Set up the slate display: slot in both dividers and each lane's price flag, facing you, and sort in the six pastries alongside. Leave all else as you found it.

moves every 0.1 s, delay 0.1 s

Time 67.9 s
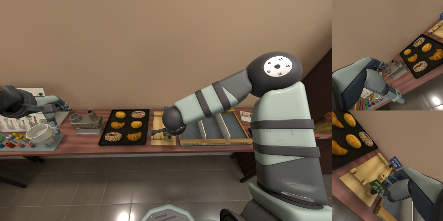C546 R507622334501600500500500600013t513527605i520553605m505552606r492533555e556533305 L419576313500600500524500403081t513510603i518411604m503411605r489410602e394530231

Rt500506500i500494500m500494500
Rt500506500i500494500m500494500
Rt500506500i500494500m500494500
Rt500506498i500497499m500497498
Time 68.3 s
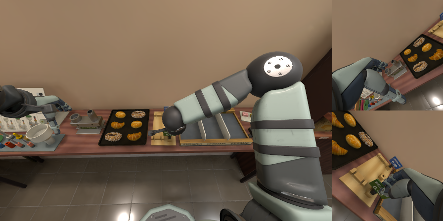C546 R507622334501600500500500600001t513532606i520546606m505545607r492533555e556533305 L419576313500600500524500403081t513510603i518411604m503410605r489410602e394530231

Rt502518492i498492496m500492495r500501498
Rt504529484i497487493m499487491r500500497
Rt504531482i496485492m498486491
Rt504531483i496484493m498484491r500500498
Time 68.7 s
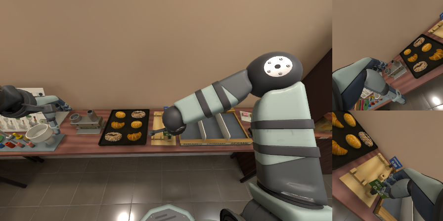C546 R507622334501600500500500600000t513534604i521545605m506545605r492534553e556533305 L419576313500600500524500403081t513510603i518411604m503410605r489410602e394530230

Ri494486493r500500498
Rr500500498
Rt504531482r500500498
R500498499
